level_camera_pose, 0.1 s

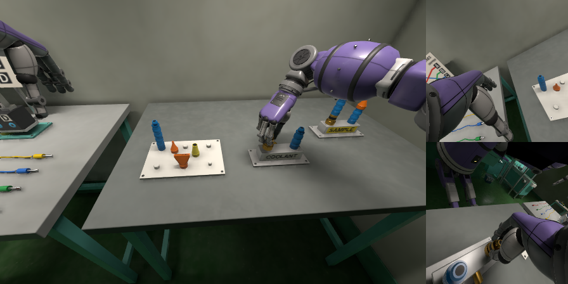R 181 309 390, 1 100 0, -79 1 -61, 21, tips 15 30 124, 24 64 126, 7 66 125, -10 40 66. L -316 135 301, 0 100 0, 30 0 -95, 96, tips 15 12 123, 21 -106 124, 4 -106 125, -13 -107 122. Camera 398, 0 64 77, 100 0 0
R545577348501600500421501439021t500500500i500500500m500500500r500500500 L421534325500600500530500405096t500500500i500500500m500500500r500500500

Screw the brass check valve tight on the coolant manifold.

R545577348500600501401500484003t502520494i498491497m499489496r500500498
